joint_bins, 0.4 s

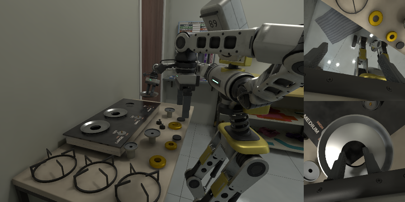R joints 110 83 -114 87 -74 72 -44, 442 -464 152, 24 24 -94, 72 -70 0, 37. L joints -15 122 41 124 -52 90 -131, 308 260 315, 0 0 -100, 0 -100 0, 110. Torso joints 402. Base. Camera 407 796 517, 1 -95 -32, -100 -2 2

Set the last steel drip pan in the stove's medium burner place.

108 57 115 58 163 103 125 108 128 128 128 128 128 128 128 255 128 128 128 128
